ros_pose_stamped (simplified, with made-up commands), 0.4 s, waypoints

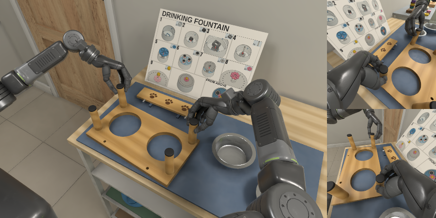R 528 -155 102, -49 30 -82, 53 85 0, 18, tips 15 32 124, 21 65 125, 4 65 124, -13 61 122, -28 63 109. L 552 151 103, -36 -45 -82, -79 61 1, 18, tips 15 -32 123, 21 -66 125, 4 -65 124, -12 -62 121, -28 -64 110. Base. Camera 64 -334 681, 59 37 -71, 51 -86 -2
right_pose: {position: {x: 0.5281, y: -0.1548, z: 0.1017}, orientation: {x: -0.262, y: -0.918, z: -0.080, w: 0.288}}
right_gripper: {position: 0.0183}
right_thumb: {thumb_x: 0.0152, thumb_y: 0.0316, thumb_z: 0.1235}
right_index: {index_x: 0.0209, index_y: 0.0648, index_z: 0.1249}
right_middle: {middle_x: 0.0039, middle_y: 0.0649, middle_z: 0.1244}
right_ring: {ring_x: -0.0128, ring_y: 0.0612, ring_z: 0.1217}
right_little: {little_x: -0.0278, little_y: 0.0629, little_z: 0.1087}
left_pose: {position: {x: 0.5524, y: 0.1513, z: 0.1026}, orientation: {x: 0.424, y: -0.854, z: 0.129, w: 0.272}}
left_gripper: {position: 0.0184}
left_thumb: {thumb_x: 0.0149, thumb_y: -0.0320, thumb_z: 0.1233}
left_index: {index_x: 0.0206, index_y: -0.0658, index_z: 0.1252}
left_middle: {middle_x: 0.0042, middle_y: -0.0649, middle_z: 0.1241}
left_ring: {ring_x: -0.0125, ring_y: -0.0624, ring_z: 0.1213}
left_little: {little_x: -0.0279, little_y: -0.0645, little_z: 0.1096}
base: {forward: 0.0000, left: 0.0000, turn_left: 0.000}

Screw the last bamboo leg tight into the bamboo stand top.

right_pose: {position: {x: 0.5279, y: -0.1540, z: 0.1017}, orientation: {x: -0.341, y: -0.891, z: -0.104, w: 0.281}}
right_gripper: {position: 0.0032}
right_thumb: {thumb_x: 0.0191, thumb_y: 0.0609, thumb_z: 0.1105}
right_index: {index_x: 0.0199, index_y: 0.0478, index_z: 0.1189}
right_middle: {middle_x: 0.0042, middle_y: 0.0560, middle_z: 0.1215}
right_ring: {ring_x: -0.0128, ring_y: 0.0607, ring_z: 0.1217}
right_little: {little_x: -0.0278, little_y: 0.0619, little_z: 0.1087}
left_pose: {position: {x: 0.5527, y: 0.1496, z: 0.1031}, orientation: {x: 0.344, y: -0.889, z: 0.105, w: 0.285}}
left_gripper: {position: 0.0035}
left_thumb: {thumb_x: 0.0190, thumb_y: -0.0606, thumb_z: 0.1115}
left_index: {index_x: 0.0203, index_y: -0.0458, index_z: 0.1187}
left_middle: {middle_x: 0.0041, middle_y: -0.0558, middle_z: 0.1212}
left_ring: {ring_x: -0.0125, ring_y: -0.0604, ring_z: 0.1213}
left_little: {little_x: -0.0279, little_y: -0.0625, little_z: 0.1096}
